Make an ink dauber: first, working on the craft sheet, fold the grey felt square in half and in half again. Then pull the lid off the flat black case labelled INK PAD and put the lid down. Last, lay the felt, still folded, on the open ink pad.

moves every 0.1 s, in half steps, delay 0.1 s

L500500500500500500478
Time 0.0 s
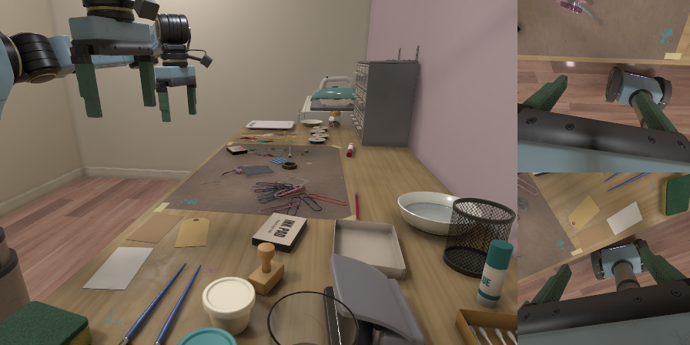C519 R446516381500600500463500407110e393473330 L446533468500600500464500407110e403490529

L512506503500496500500
L533516508500488500500
L555528510500482500500
L573536515500476500500
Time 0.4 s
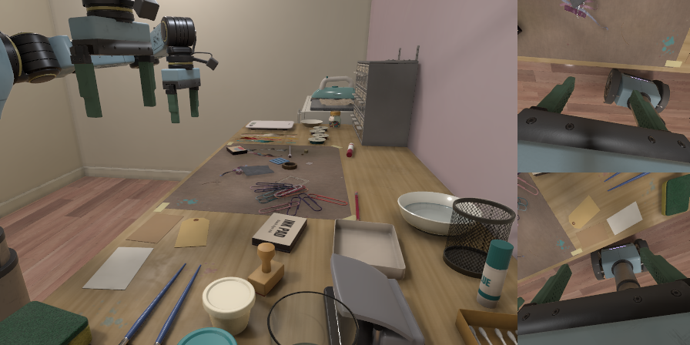C519 R446516381500600500463500407110e393473330 L451536469500600500470500405088e404490529

L583540518500470500500
L587544518500468500500
L587544518500470500500
L587542518500470498500
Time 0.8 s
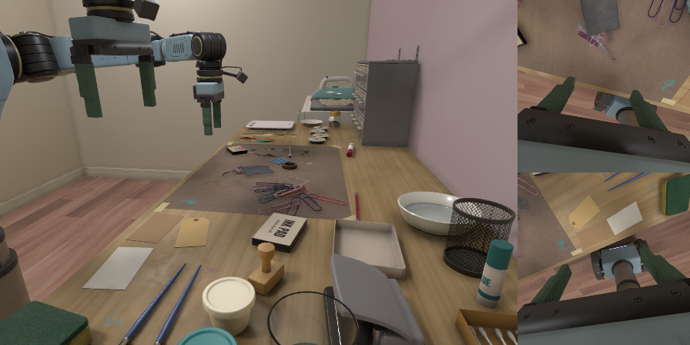C519 R446516381500600500463500407110e393473330 L469545473499600500491500400088e412490523

L587544518500470498500
L587544518502470498500e550500448
L585544518502470500500
L579542516500470498500
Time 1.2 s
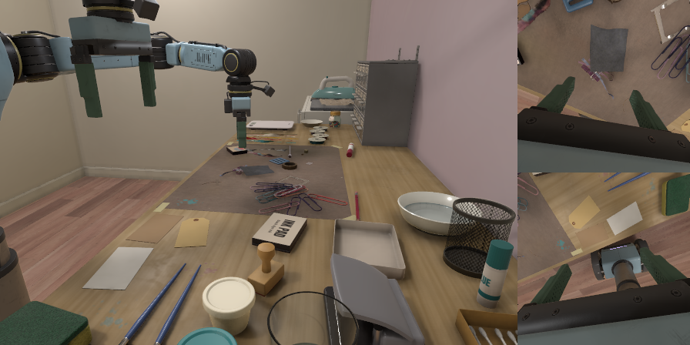C519 R446516381500600500463500407110e393473330 L489554476499600500514500401088e422491513

L559546512500478498500
L532542506
L512528501
hold
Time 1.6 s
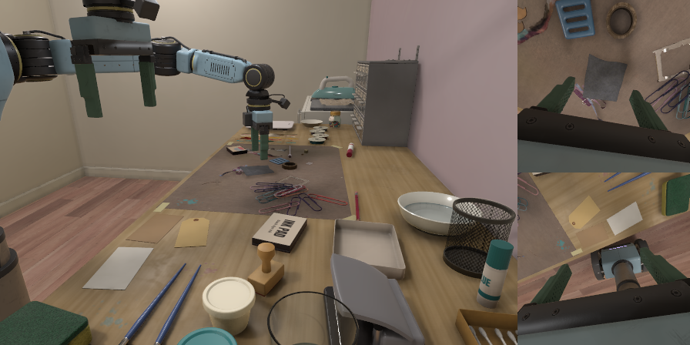C519 R446516381500600500463500407110e393473330 L499564478499600500527500404088e430495503

L500502500
hold
L500500500500500500497
L496512498500498500500
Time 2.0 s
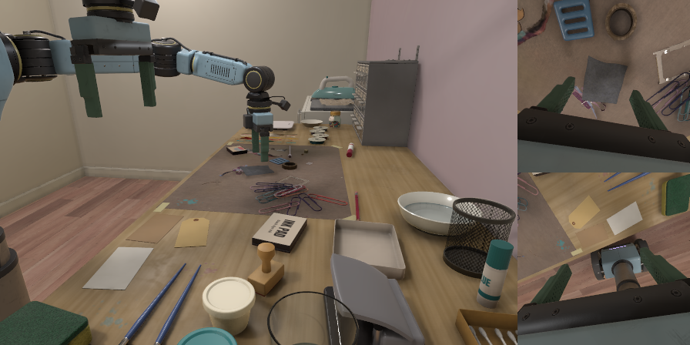C519 R446516381500600500463500407110e393473330 L499564478500600500526500404087e430495503

L492532495
L494542496500498500500
L496538498
L498524498
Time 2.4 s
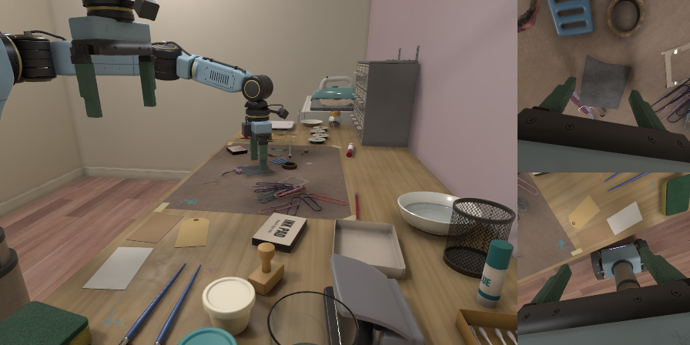C519 R446516381500600500463500407110e393473330 L498571478500600500528500404085e430497503

L500510500
hold
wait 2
L500502500
L500508500
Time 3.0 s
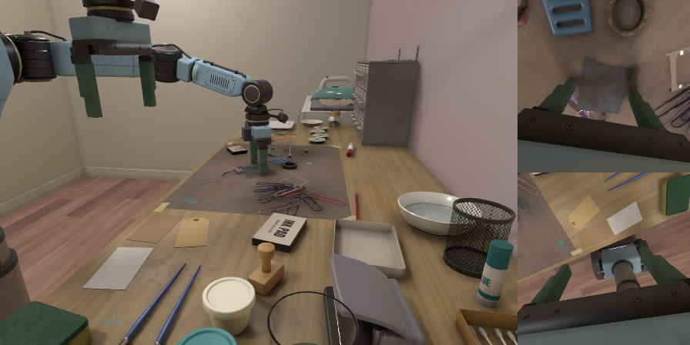C519 R446516381500600500463500407110e393473330 L498573478500600500528500404085e430499502

L500512500
L500512500
L500510500
L500500500
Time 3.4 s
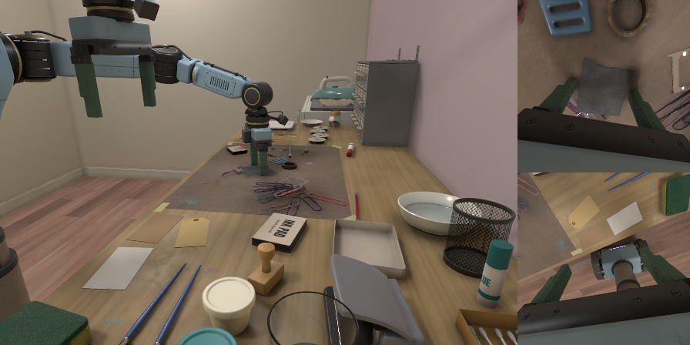C519 R446516381500600500463500407110e393473330 L498575478500600500528500404085e430500502

hold
hold
hold
hold
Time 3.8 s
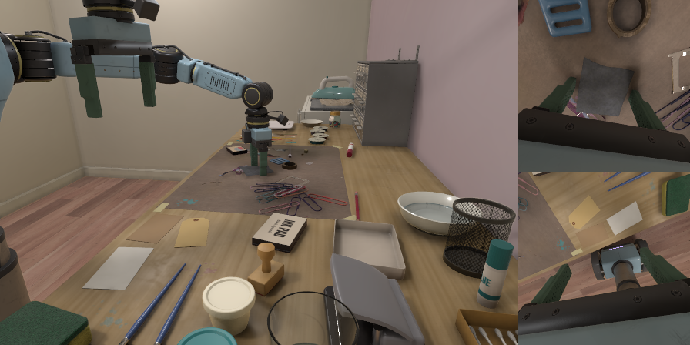C519 R446516381500600500463500407110e393473330 L498575478500600500528500404085e430500502

hold
L500500500500500500471
hold
hold
hold
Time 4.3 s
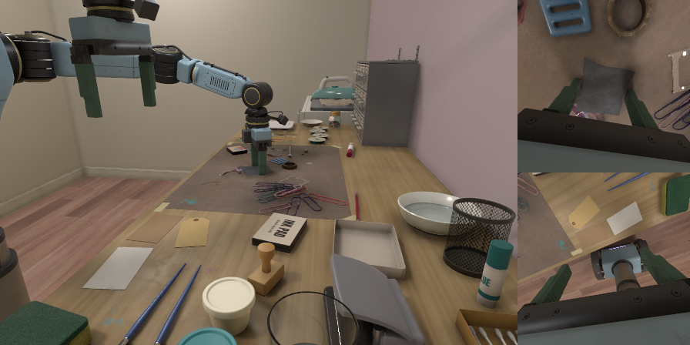C519 R446516381500600500463500407110e393473330 L498575478500600500528500404063e430500502

hold
hold
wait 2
L500484500
L498470498
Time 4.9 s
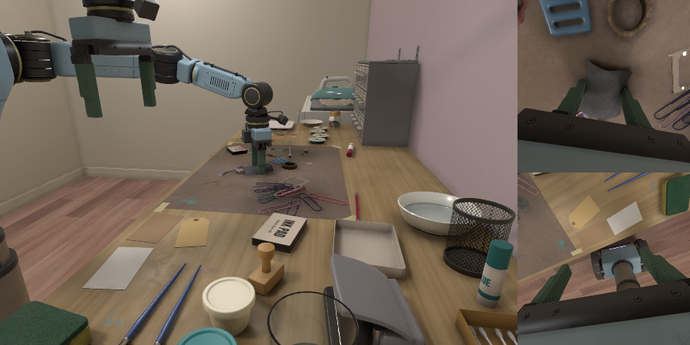C519 R446516381500600500463500407110e393473330 L498575478500600500528500404056e430500502

L495466490500502500500
L488472479500504500500
L479482457500510500500
L468492438500514500500
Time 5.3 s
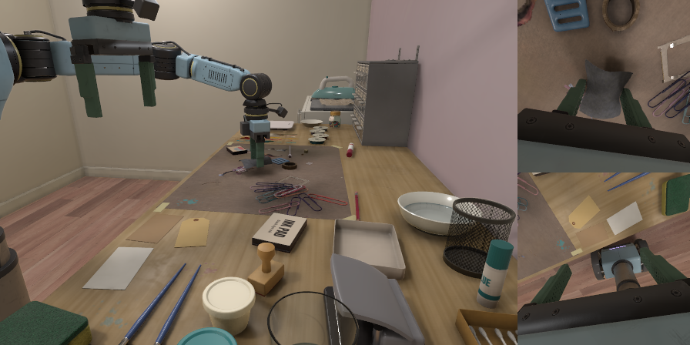C519 R446516381500600500463500407110e393473330 L497568475500600500526500404056e429497504

L465498430500514500500
L463500428500514500500e506490494
L463500428500514500500
L463498428500516502500
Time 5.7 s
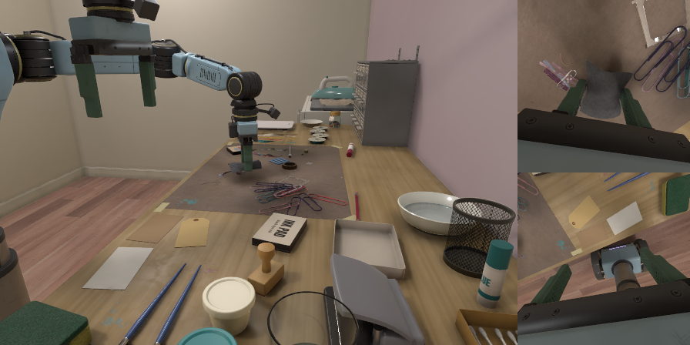C519 R446516381500600500463500407110e393473330 L489567461501600500516500401056e429496503

L463500428498516502500
L465502428498514500500
L467504432500514500500
L470508442500514500500
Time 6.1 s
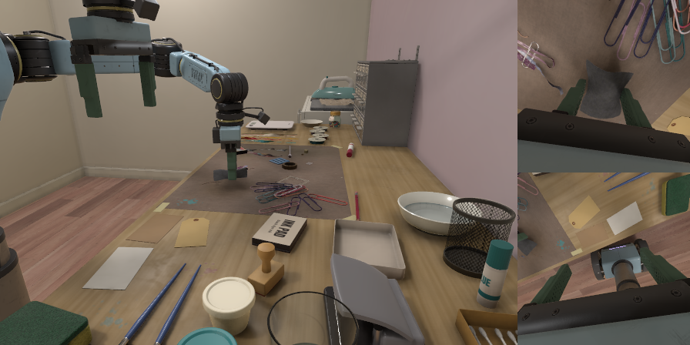C519 R446516381500600500463500407110e393473330 L481567445500600500504500400056e432495500

L479518463
L491526483
L495530492e505506490
L500526498
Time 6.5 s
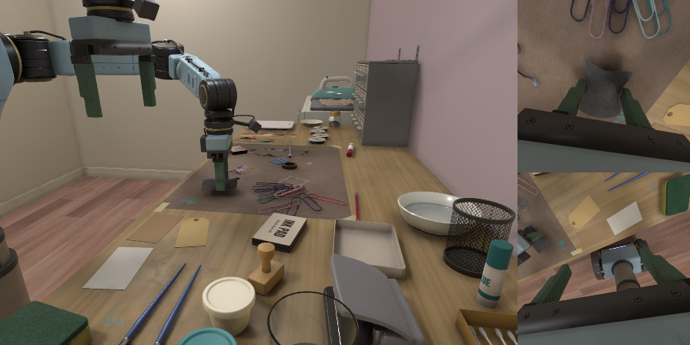C519 R446516381500600500463500407110e393473330 L476571436500600500498500400056e434497496

L500516500
L500506502500502500500
hold
hold
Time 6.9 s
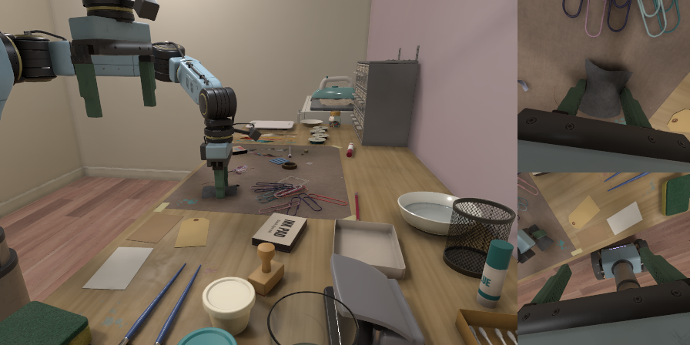C519 R446516381500600500463500407110e393473330 L476575436500600500498500400056e434498495

L500500500500500500522
hold
hold
hold
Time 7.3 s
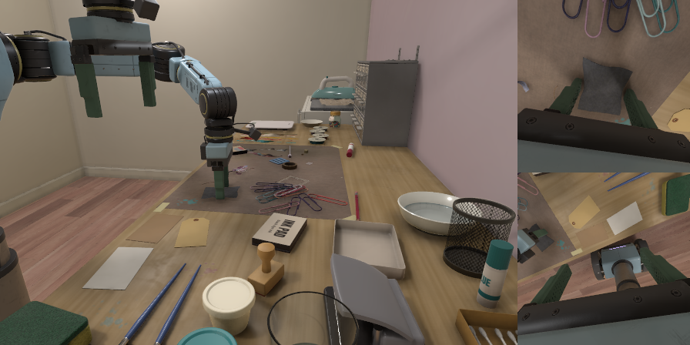C519 R446516381500600500463500407110e393473330 L476575436500600500497500400075e434498495

L498500500
L492500501
L484500501
L480500499
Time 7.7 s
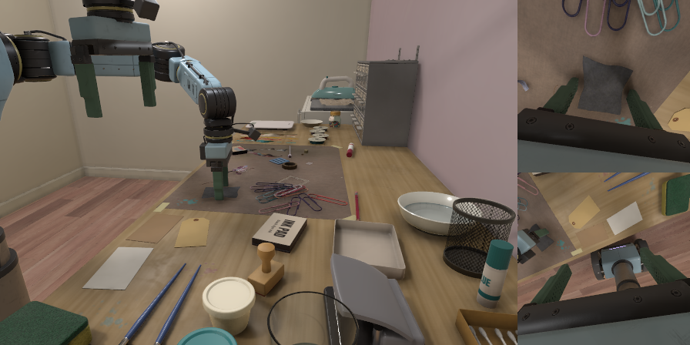C519 R446516381500600500463500407110e393473330 L475575436500600500497500400078e434498495

L482500499
hold
hold
L500500500
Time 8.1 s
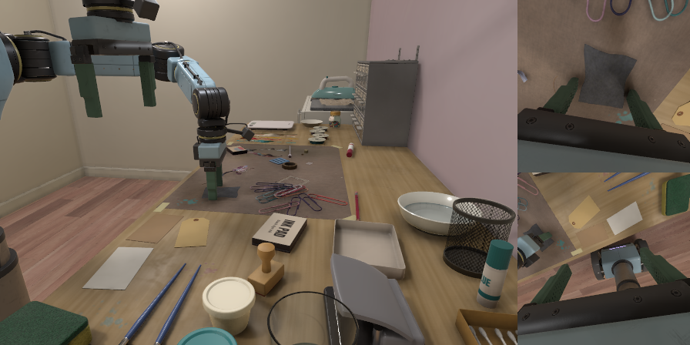C519 R446516381500600500463500407110e393473330 L472575436500600500497500400078e433498497

hold
L500500500500500500460
L500500500500500500460
L500500500500500500490
L500500500500500500490
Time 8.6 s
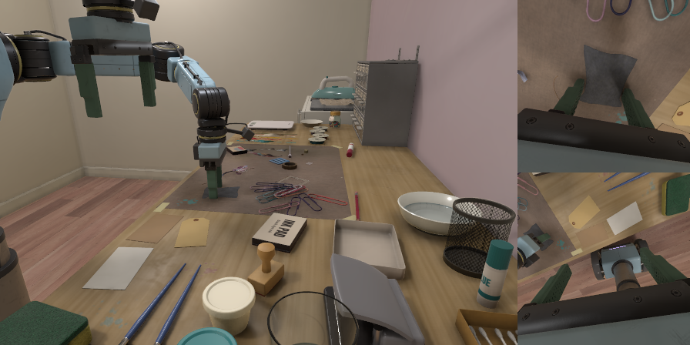C519 R446516381500600500463500407110e393473330 L472575436500600500497500400054e433498497

L500500500500500500490
L500500500500500500490
L500500500500500500490
L500500500500500500490
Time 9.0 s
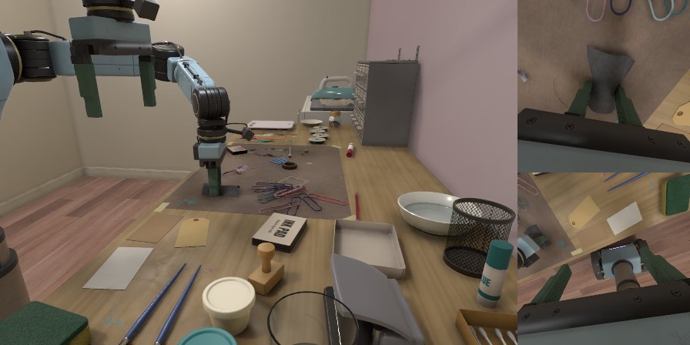C519 R446516381500600500463500407110e393473330 L472575436500600500497500400045e433498497

L500500500500500500490
L500500500500500500490
L500500500500500500490
L500500500500500500490
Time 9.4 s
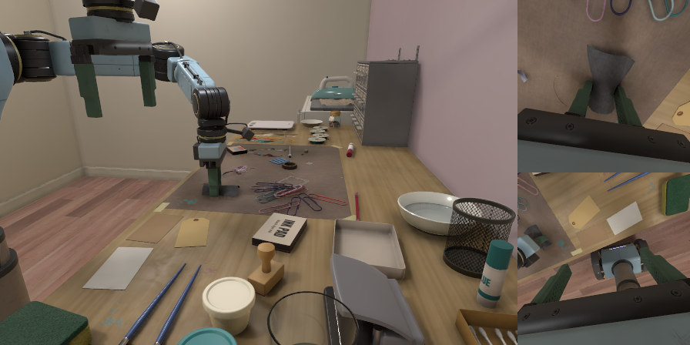C519 R446516381500600500463500407110e393473330 L472575436500600500497500400037e433498497

L500500500500500500490
L500500500500500500490
L500500500500500500490
L500500500500500500492
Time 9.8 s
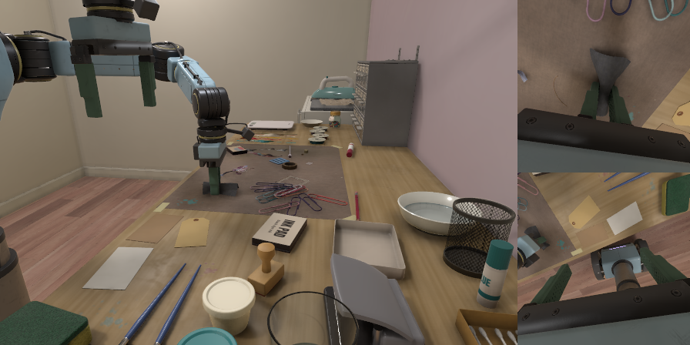C519 R446516381500600500463500407110e393473330 L472575436500600500497500400017e433498497

L500500500500500500493
hold
L500500500500500500495
hold
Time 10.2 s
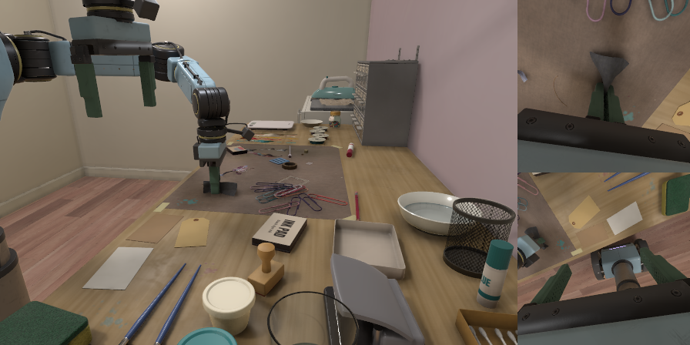C519 R446516381500600500463500407110e393473330 L472575436500600500497500400004e433498497

hold
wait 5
L500500500500500500540
L500500500500500500540
L500500500500500500540
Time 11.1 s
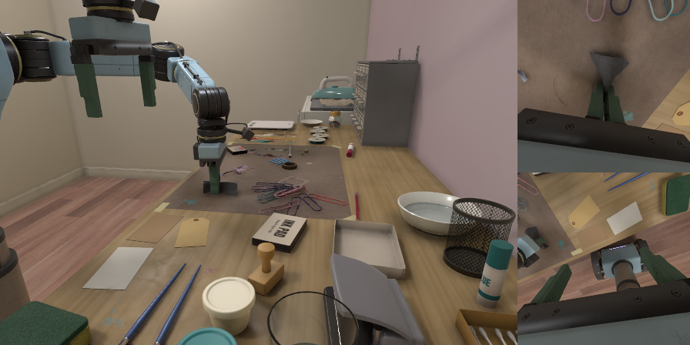C519 R446516381500600500463500407110e393473330 L472575436500600500497500400011e433498497

L500500500500500500540
L500500500500500500540
L500500500500500500531
hold
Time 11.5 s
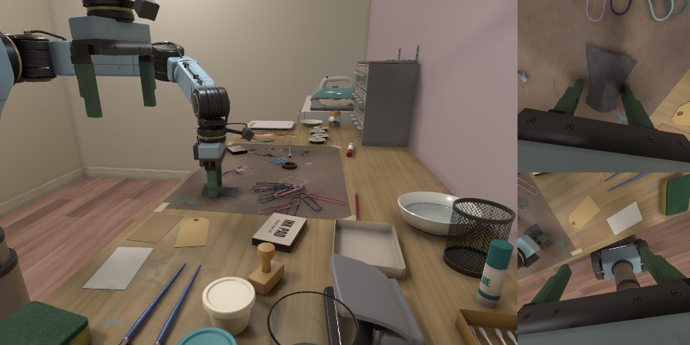C519 R446516381500600500463500407110e393473330 L472575436500600500497500400069e433498497

hold
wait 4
L506500502
L516500501
L524500498
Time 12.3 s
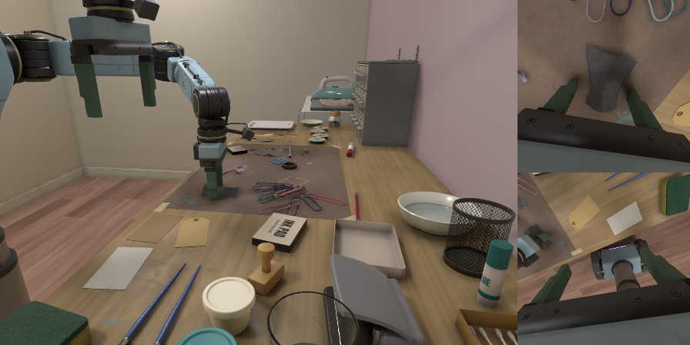C519 R446516381500600500463500407110e393473330 L472575436500600500497500400078e433498497

L526500498
L526500500
L524500500
L518500499
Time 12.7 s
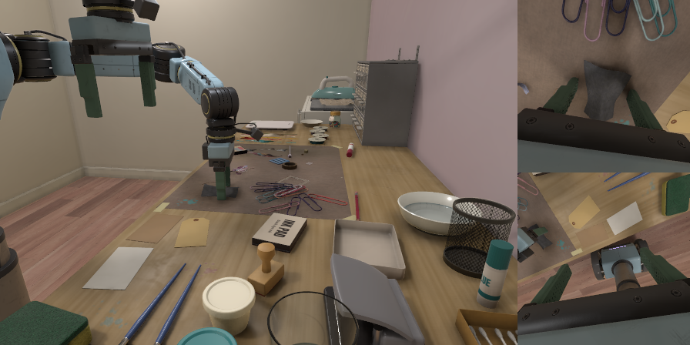C519 R446516381500600500463500407110e393473330 L478575436500600500497500400078e434498494

L508500499
hold
hold
L500500500500500500460
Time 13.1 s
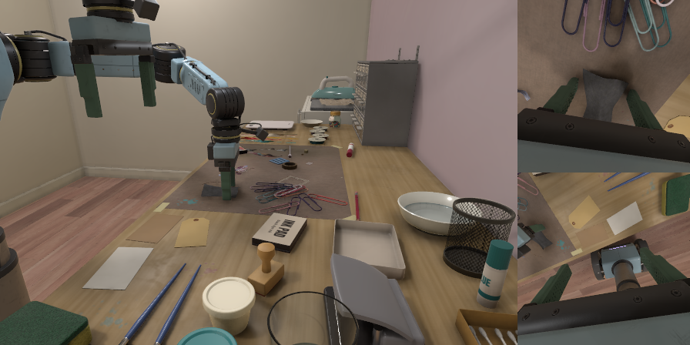C519 R446516381500600500463500407110e393473330 L480575436500600500497500400078e435499492

L502500500500500500460
L500500500500500500460
L500500500500500500490
L500500500500500500490
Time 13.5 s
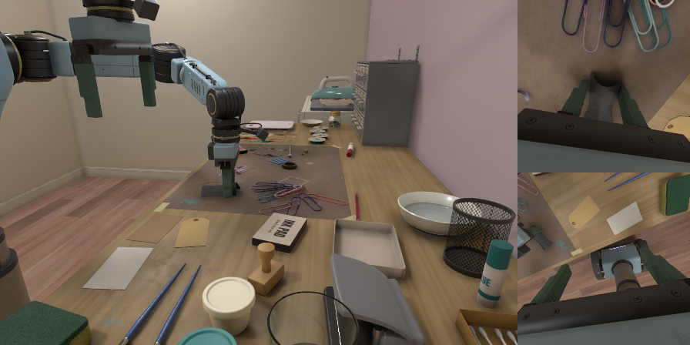C519 R446516381500600500463500407110e393473330 L480575436500600500497500400041e435499492

L500500500500500500490
L500500500500500500490
L500500500500500500490
L500500500500500500490
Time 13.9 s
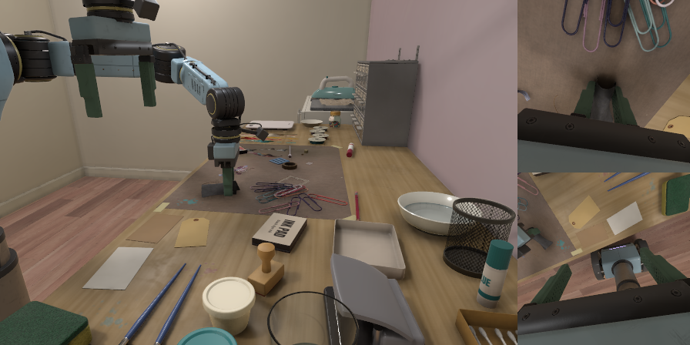C519 R446516381500600500463500407110e393473330 L480575436500600500497500400031e435499492

L500500500500500500490
L500500500500500500490
L500500500500500500490
L500500500500500500492
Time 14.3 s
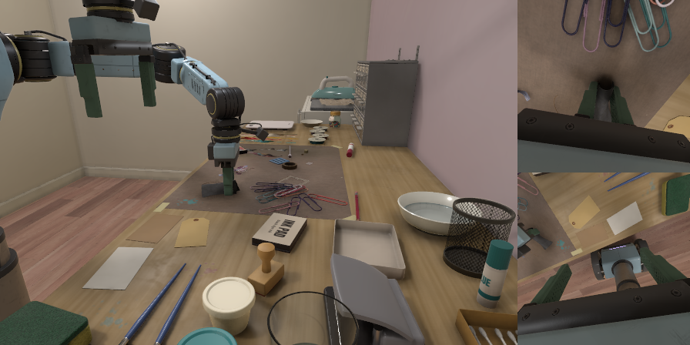C519 R446516381500600500463500407110e393473330 L480575436500600500497500400016e435499492

L500500500500500500495
hold
hold
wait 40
L500500500500500500540
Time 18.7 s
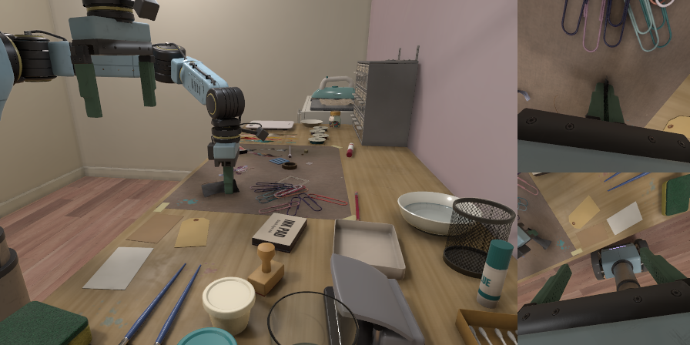C519 R446516381500600500463500407110e393473330 L480575436500600500497500400003e435499492

L500500500500500500540
L500500500500500500540
L500500500500500500532
hold
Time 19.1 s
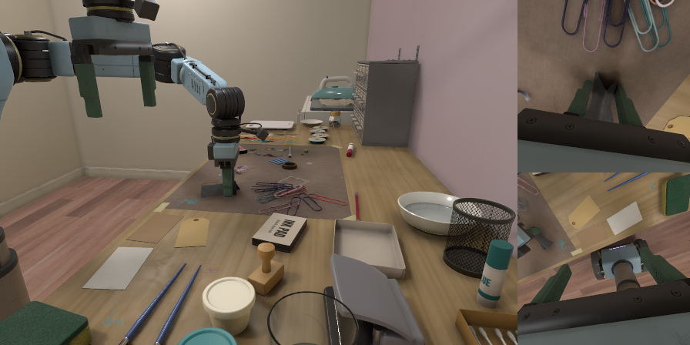C519 R446516381500600500463500407110e393473330 L480575436500600500497500400046e435499492

hold
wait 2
L496498500
L486492501
L482488501
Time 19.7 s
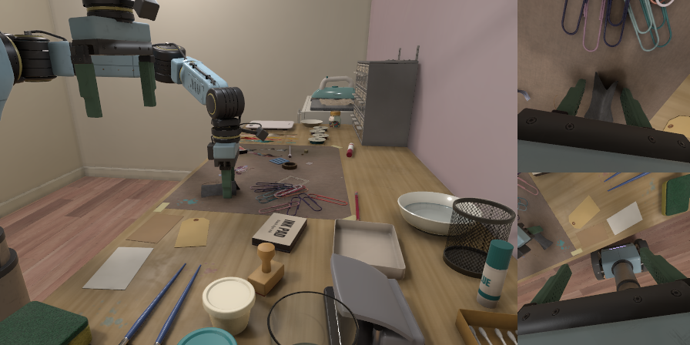C519 R446516381500600500463500407110e393473330 L480575436500600500497500400056e435499493

L482488499
L486492499
L494496500
hold
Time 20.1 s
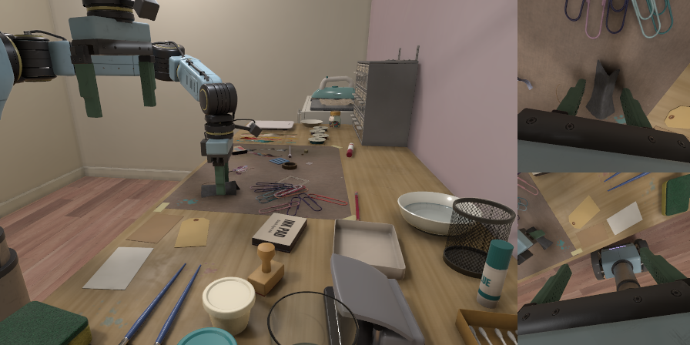C519 R446516381500600500463500407110e393473330 L476572436500600500497500400056e434498495

hold
L494494498500500500460
L490486497500500500460
L492484497500500500460e500486502
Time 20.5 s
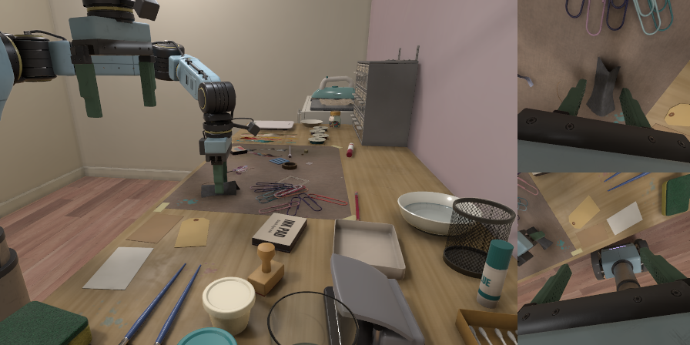C519 R446516381500600500463500407110e393473330 L475571436500600500497500400047e434497496

L498488498500500500460
L500494500
hold
hold
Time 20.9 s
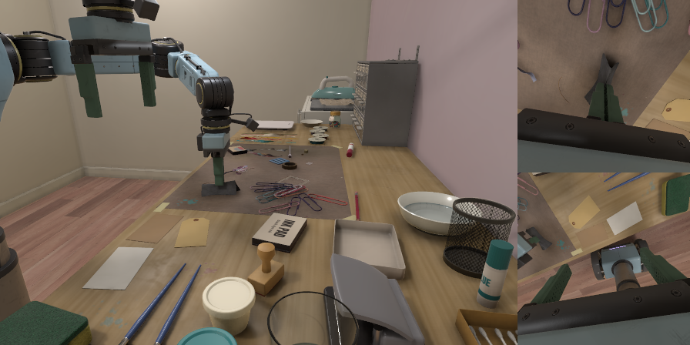C519 R446516381500600500463500407110e393473330 L474569436500600500497500400002e433495496

hold
L500500496488500501500
L500498494474500502500
L499498492460498501500
L499498488448500500500
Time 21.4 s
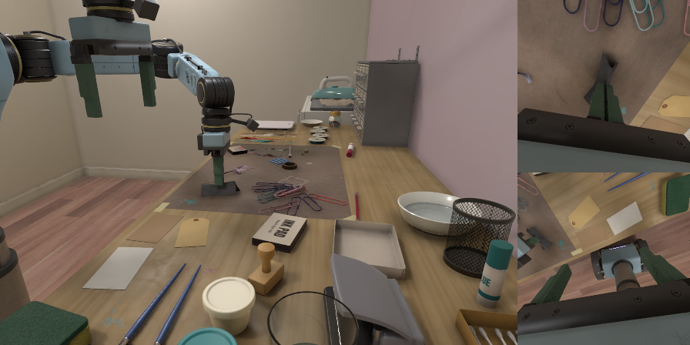C519 R446516381500600500463500407110e393473330 L474569435500600491497491400002e432496499

L501496488444500500500
L501492490444500500500
L501492490444500500500
L499492492446500502500
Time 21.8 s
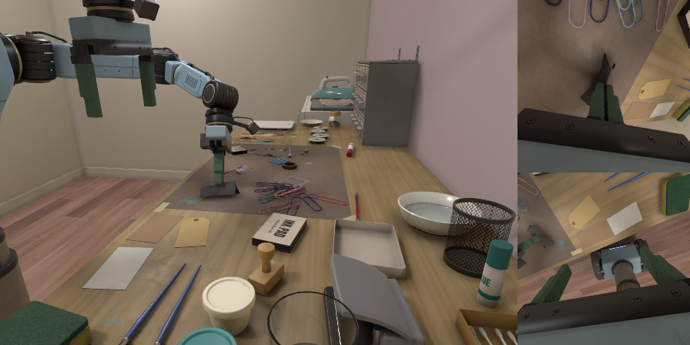C519 R446516381500600500463500407110e393473330 L474568432499588452498452412002e424502511

L500492494448500502500
L502494494452498499500
L502502502468498498500
L501510508486500499500
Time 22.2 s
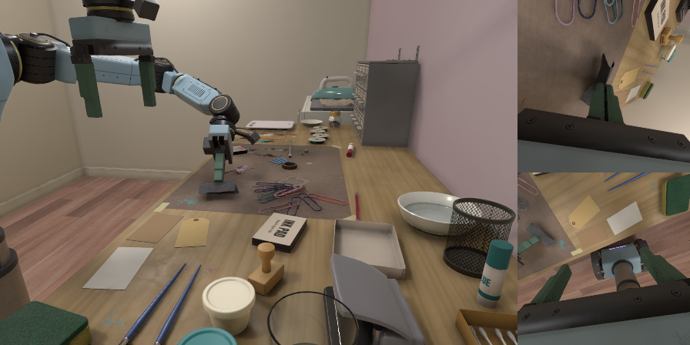C519 R446516381500600500463500407110e393473330 L474566431498563422499422437002e418508516

L501518512494500500500
L499522512
L498514506
hold
